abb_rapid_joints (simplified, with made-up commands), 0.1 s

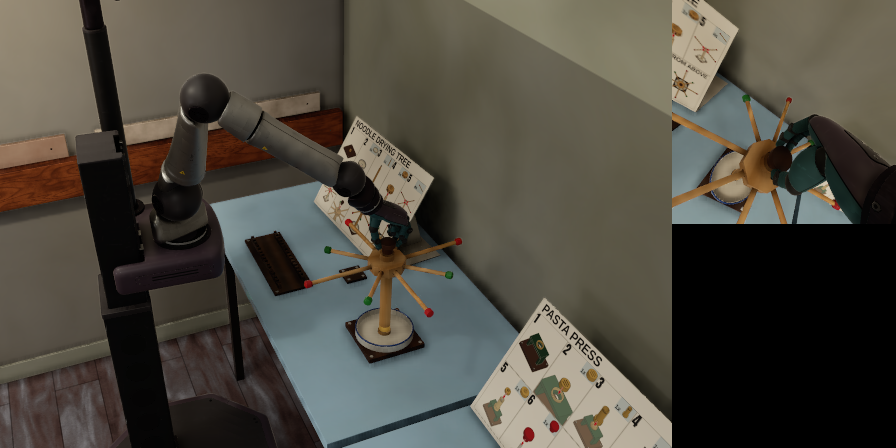R joints 65 29 41 104 8 24 -45, 521 -198 1058, -1 0 -100, 100 10 -1, 31, tips 14 23 124, 25 68 126, 6 69 125, -9 40 58, -21 40 52. Torso joints 740. Base. Camera -46 -1614 2115, 25 80 -55, 95 -30 0
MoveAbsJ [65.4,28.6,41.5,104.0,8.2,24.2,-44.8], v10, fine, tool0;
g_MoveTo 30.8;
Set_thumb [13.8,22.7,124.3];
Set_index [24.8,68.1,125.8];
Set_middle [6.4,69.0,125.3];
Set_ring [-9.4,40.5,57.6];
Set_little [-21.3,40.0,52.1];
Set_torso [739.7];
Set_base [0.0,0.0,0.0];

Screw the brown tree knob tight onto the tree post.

MoveAbsJ [45.8,21.0,21.3,108.6,2.0,16.1,-15.7], v1000, fine, tool0;
g_MoveTo 15.9;
Set_thumb [17.9,44.7,118.3];
Set_index [22.8,56.0,122.7];
Set_middle [5.9,58.3,122.2];
Set_ring [-10.4,41.3,56.8];
Set_little [-20.9,40.1,52.0];
Set_base [-0.1,0.0,0.0];
